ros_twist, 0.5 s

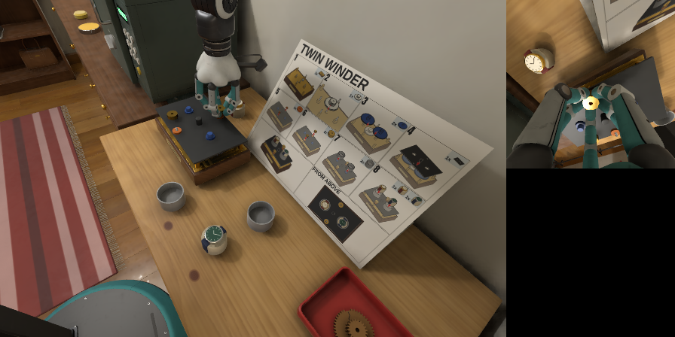R 586 281 104, 0 0 -100, -97 -24 0, 19, tips 0 -17 146, 16 -5 147, 11 15 146, -11 15 146, -17 -6 146. Camera 396 -240 505, 33 57 -76, 89 -45 5

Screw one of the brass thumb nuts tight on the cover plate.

twist: {linear: {x: -0.002, y: 0.006, z: 0.007}, angular: {x: 0.00, y: 0.00, z: 0.00}}
gripper: {position: 0.005}
thumb: {thumb_x: 0.000, thumb_y: 0.000, thumb_z: 0.000}
index: {index_x: 0.000, index_y: 0.000, index_z: 0.000}
middle: {middle_x: 0.000, middle_y: 0.000, middle_z: 0.000}
ring: {ring_x: 0.000, ring_y: 0.000, ring_z: 0.000}
little: {little_x: 0.000, little_y: 0.000, little_z: 0.000}
